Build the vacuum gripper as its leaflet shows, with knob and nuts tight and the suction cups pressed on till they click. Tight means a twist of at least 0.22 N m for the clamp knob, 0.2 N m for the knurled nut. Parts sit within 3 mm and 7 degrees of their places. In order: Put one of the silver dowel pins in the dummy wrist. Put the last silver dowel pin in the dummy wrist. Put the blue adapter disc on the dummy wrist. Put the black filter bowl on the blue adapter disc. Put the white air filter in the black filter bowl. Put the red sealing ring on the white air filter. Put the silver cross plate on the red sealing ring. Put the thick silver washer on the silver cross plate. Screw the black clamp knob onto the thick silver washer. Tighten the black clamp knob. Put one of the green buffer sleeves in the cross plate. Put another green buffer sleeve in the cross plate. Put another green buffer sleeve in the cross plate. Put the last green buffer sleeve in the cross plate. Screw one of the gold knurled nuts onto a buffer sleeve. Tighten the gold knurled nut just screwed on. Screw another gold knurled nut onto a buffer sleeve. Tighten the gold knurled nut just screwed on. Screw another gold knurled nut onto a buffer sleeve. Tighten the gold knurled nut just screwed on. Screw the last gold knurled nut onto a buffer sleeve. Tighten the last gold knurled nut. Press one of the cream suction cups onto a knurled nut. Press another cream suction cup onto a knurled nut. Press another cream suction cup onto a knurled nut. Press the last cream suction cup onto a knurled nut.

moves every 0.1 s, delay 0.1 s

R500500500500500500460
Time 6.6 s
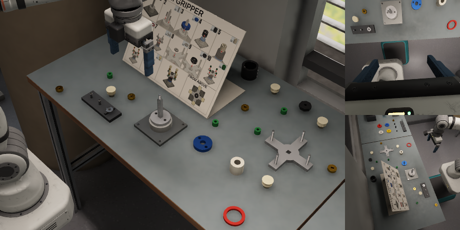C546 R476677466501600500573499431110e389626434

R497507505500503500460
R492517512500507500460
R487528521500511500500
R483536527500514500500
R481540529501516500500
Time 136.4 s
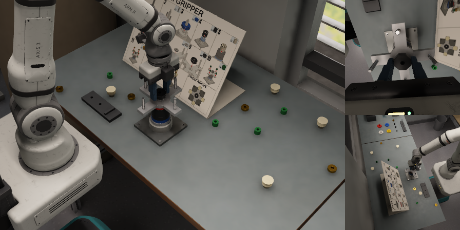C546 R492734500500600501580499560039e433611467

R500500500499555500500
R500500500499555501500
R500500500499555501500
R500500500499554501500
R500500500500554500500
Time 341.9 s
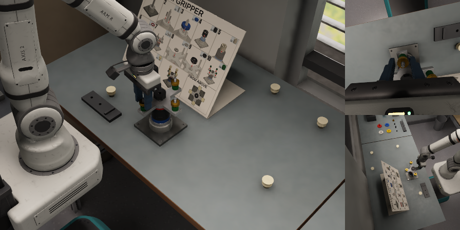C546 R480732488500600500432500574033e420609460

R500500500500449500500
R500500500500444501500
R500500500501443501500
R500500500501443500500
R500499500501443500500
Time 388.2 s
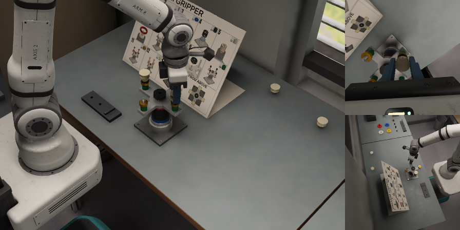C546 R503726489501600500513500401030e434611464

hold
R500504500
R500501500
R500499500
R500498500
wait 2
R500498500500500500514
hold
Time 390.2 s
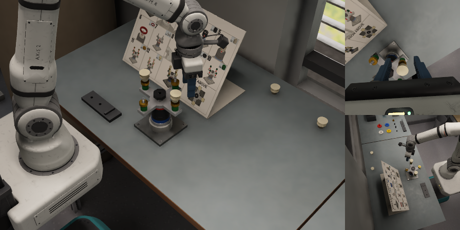C546 R517720490502600500526500404050e443614467

R550519511501483497500
R549520515501482497500
R547520517502482497500
R546520519502482496500
R544519521502482496500
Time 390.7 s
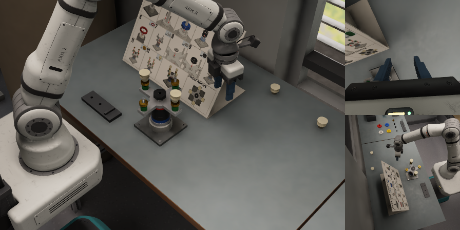C546 R542730498505600504554500416050e465624473

R543519524503482497500
R541520526503482497500
R539520527503482497500
R536519529503482497500
R535519531503482498500
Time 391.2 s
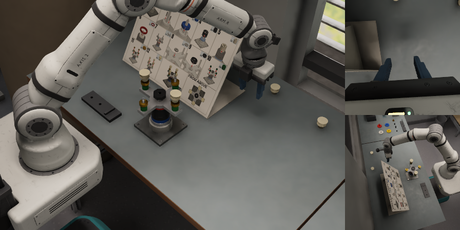C546 R564740510508599510578500438050e483640480

R533519533503482498500
R532520535503482498500
R529519537503482498500
R526518536503483498500
R523518534503485498500
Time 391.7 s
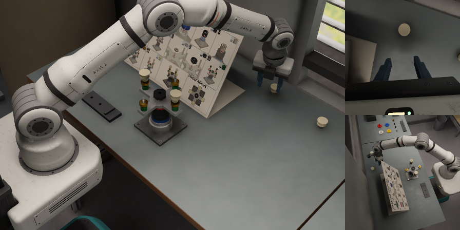C546 R580750528506598517594500466050e497661489

R516517527503489499500
R509515519502494499500
R503508509
hold
R500499500
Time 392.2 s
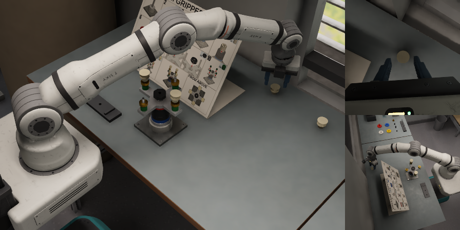C546 R586757538504598520598500479050e501673493

hold
R500501500
R501508502
R502515504
R503519505
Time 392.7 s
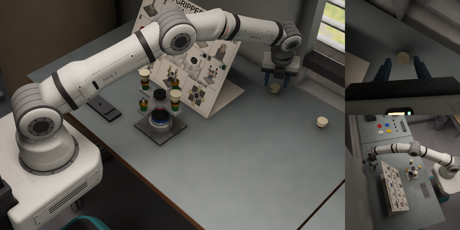C546 R586760539505598520598500479050e502675494

R501517504
R500510502
hold
hold
R500499499500500500474
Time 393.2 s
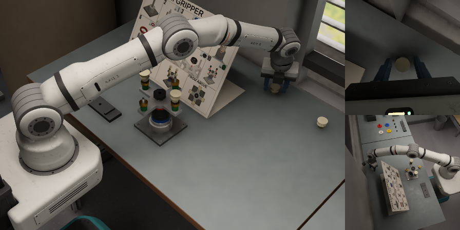C546 R587764540505598520598500479050e502678495

hold
hold
hold
hold
hold
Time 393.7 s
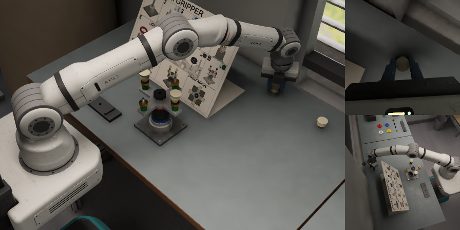C546 R587764540505598520598500479028e502678495

hold
hold
R500495500
R499489499
R496478493
R490469484
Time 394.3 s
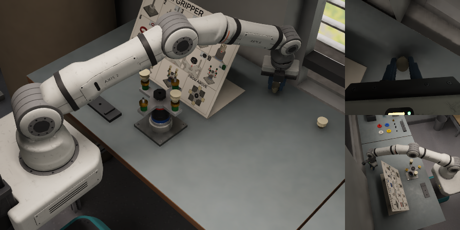C546 R586760539505598520598500479025e501675494

R483462475
R477462469
R468470466499500501500
R461480465
R455485467
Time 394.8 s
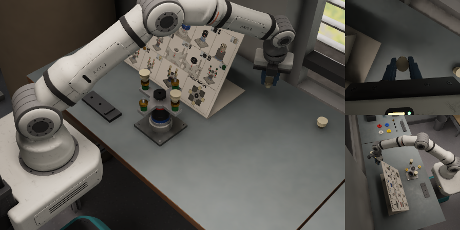C546 R573744524505598520598500479025e490649484

R452486470499500501500
R450484476
R449483480499501501500
R448481485
R447479489500501500500
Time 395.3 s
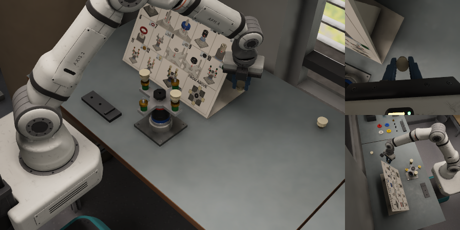C546 R550737512504598519598500478025e475632477

R446478494500501500500
R447478497500502501500
R447477501
R448477504500501501500
R450478506500501500500
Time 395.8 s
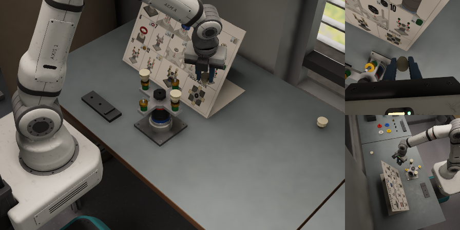C546 R522726510505598519597500476025e451617471

R454482506501502500500
R465494505
R476506504
R489508502
R496504501
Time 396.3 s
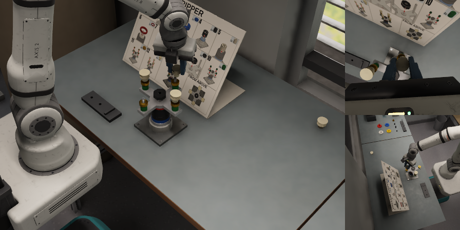C546 R503722512506598520596500474027e432611466

hold
R500500500500500500505
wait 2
R500502500
R500504500
R500505500
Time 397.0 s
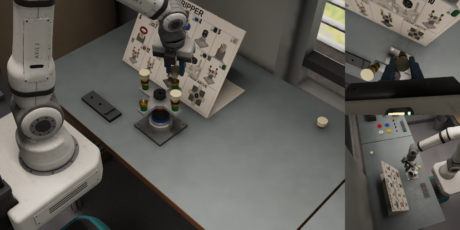C546 R503723512506598520596500474030e433611466

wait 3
R500501500500500500490
hold
R500502500
R500505500
R500507500
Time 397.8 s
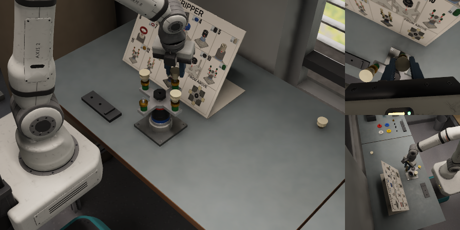C546 R503724512506598520597500474030e434611467

R500508500
R500508500
R500510500
R500510500
R500507500
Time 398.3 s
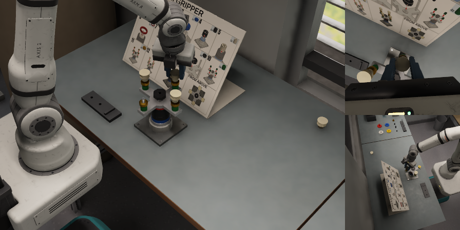C546 R503726512506598521596500474030e435611467

hold
hold
R500503500
R500501500
R500499500
hold
R500498500
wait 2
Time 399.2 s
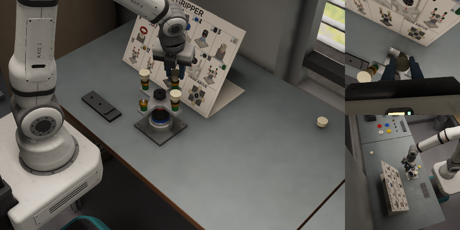C546 R503726512505598520597500474030e434612467

R500498500500500500514
hold
hold
R500499499
hold
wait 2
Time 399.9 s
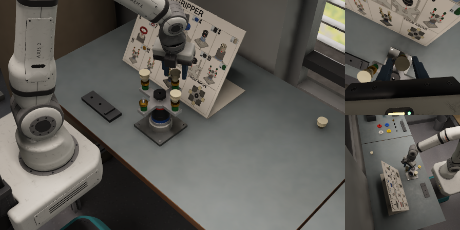C546 R503725512505598520597500474044e434611467

hold
R500489500
R502477500500501500506
R513469499500504500500
R527471497501507500500
R543487496501511500500
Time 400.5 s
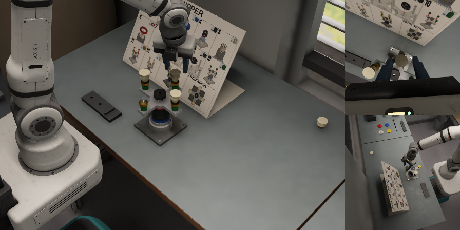C546 R506716512506598520595500470050e432611466

R552505495501514499500
R556518495501516499500
R556521494501516499500
R555522494501516499500
R555522494501516498500
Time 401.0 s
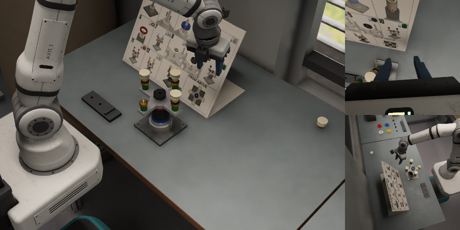C546 R533720509512597520585500447050e453618471

R556522494501516498500
R556522494501515498500
R555523494501515498500
R555523494501516498500
R555522494501516498500
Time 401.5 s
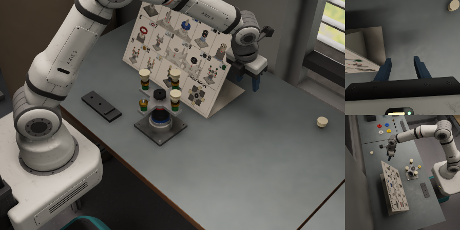C546 R562732506519597517567500426050e475631474

R556522494501516498500
R555522494501515498500
R555522493500515498500
R555522493500516498500
R555522494500516498500
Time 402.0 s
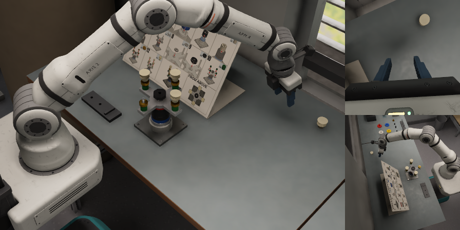C546 R591743503525596512544500410050e495652476

R553523494500515497500
R548524495501513497500
R535523496501510498500
R521520498500506499500
R510512499
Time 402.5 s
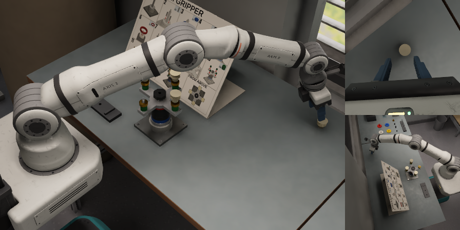C546 R614754500529595507522501402050e508679478

R503504500500501499500
hold
hold
hold
hold
